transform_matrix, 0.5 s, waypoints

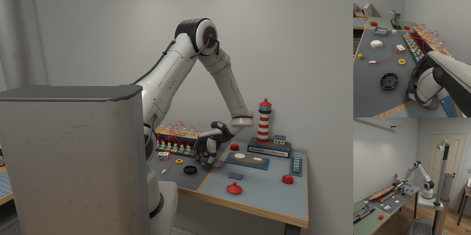R 521 -174 9, -20 31 -93, 84 54 0, 6, tips 24 47 154, 25 87 157, 9 61 105, -14 57 94, -30 55 85. Base. Camera -491 -192 534, 95 11 -29, 11 -99 -2
matrix: -0.498 0.845 -0.197 0.521 0.787 0.535 0.308 -0.174 0.365 -0.001 -0.931 0.009; gripper: 0.006; thumb: 0.024 0.047 0.154; index: 0.025 0.087 0.157; middle: 0.009 0.061 0.105; ring: -0.014 0.057 0.094; little: -0.030 0.055 0.085
base: 0.000 0.000 0.000

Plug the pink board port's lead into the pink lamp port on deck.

matrix: -0.412 0.905 -0.107 0.527 0.877 0.426 0.222 -0.194 0.247 -0.002 -0.969 0.021; thumb: 0.025 0.047 0.154; middle: 0.009 0.062 0.105; ring: -0.014 0.058 0.093
